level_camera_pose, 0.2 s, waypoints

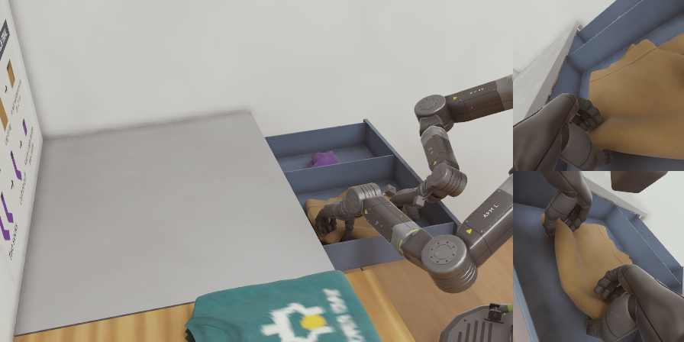R 349 1037 1454, -5 100 5, -72 -8 69, 42, tips 15 18 124, 21 76 125, 4 76 125, -13 76 122, -28 78 109. L 174 1037 1429, -5 100 8, 50 9 -86, 42, tips 15 -19 124, 21 -75 125, 4 -75 125, -13 -76 122, -28 -78 109. Base. Camera 1746, -3 50 87, 100 5 0
R587759614495600505428492569042t500500500i500500500m500500500r500500500l500500500 L544759607495600508550509414042t500500500i500500500m500500500r500500500l500500500 B500500500

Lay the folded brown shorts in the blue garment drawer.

R587759613495600505428492569049t500495500i500505500m500505500r500505500l500504500 L544759607495600507550509414048t500505500i500496500m500495500r500495500l500496500
